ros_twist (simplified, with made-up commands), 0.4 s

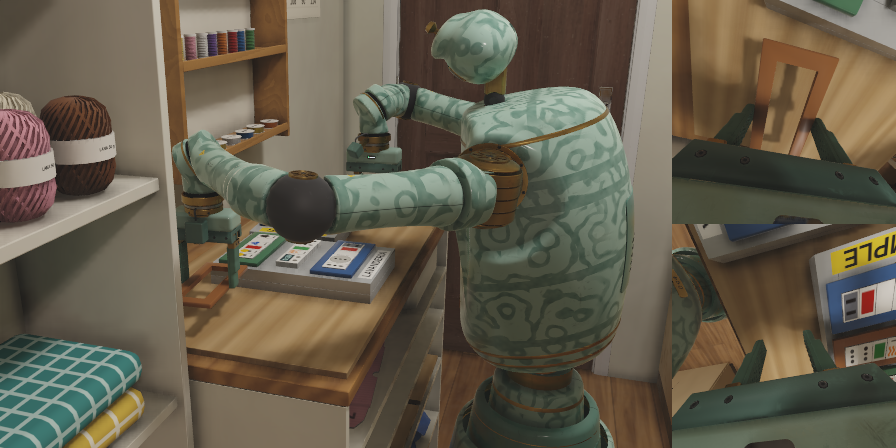R 374 -117 107, -1 0 -100, 100 1 -1, 53. L 552 307 77, -1 0 -100, -100 -8 1, 79. Base. Camera 4 1291 532, 29 -90 -31, -95 -31 0

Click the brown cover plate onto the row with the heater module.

right_twist: {linear: {x: 0.000, y: 0.000, z: 0.000}, angular: {x: 0.00, y: 0.00, z: 0.00}}
right_gripper: {position: 0.053}
left_twist: {linear: {x: -0.076, y: -0.197, z: 0.038}, angular: {x: 0.00, y: -0.01, z: -0.08}}
left_gripper: {position: 0.069}
cmd_vel: {linear: {x: 0.000, y: 0.000}, angular: {z: 0.000}}
